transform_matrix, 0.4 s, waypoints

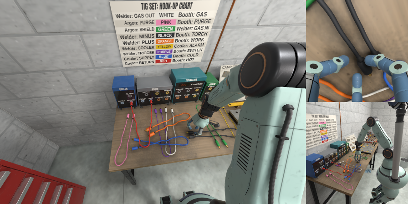R 387 -121 36, 0 7 -100, -43 90 6, 31, tips 0 -24 147, 21 12 147, -20 12 147. Base. Head -8 46. Camera 52 199 685, 69 -10 -72, -14 -99 0
matrix: -0.902 -0.432 0.000 0.387 -0.430 0.900 0.072 -0.121 -0.031 0.065 -0.997 0.036; gripper: 0.031; thumb: 0.000 -0.024 0.147; index: 0.021 0.012 0.147; middle: -0.020 0.012 0.147
base: 0.000 0.000 0.000
head: -0.138 0.803

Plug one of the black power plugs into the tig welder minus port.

matrix: -0.904 -0.427 0.002 0.387 -0.426 0.902 0.069 -0.125 -0.032 0.062 -0.998 0.016; index: 0.020 0.012 0.147; middle: -0.021 0.012 0.147
